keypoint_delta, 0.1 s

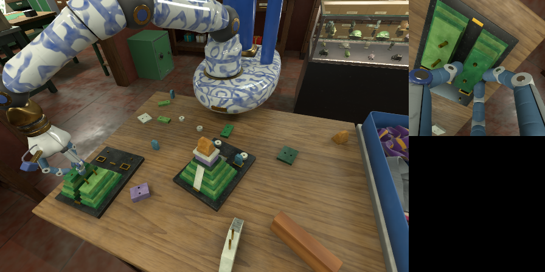R -415 434 345, 5 100 -4, -93 6 37, 25, tips 0 -31 146, 12 11 143, -11 11 143. Base. Camera 1318, -5 69 72, 100 7 0

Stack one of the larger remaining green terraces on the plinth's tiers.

R500505500486501505513500494t500515495i498491497m503489497
